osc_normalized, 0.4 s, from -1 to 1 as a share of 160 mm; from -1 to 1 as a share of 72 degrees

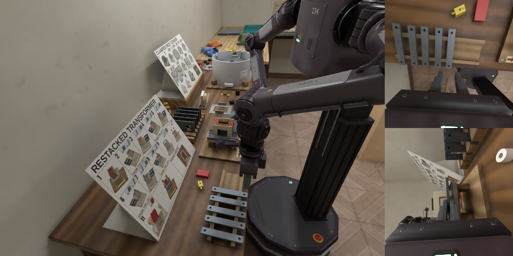R 382 -40 93, 71 70 -9, -3 -10 -99, 6. L 369 310 91, 0 0 -100, -28 -96 0, 28. Base. Camera 514 775 629, 3 -82 -57, -100 0 -6

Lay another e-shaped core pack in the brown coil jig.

[0.015, 0.055, -0.002, 0.000, 0.000, 0.000, 1.00, 0.000, 0.002, -0.001, 0.000, 0.000, 0.000, 0.48, 0.000, 0.000, 0.000]
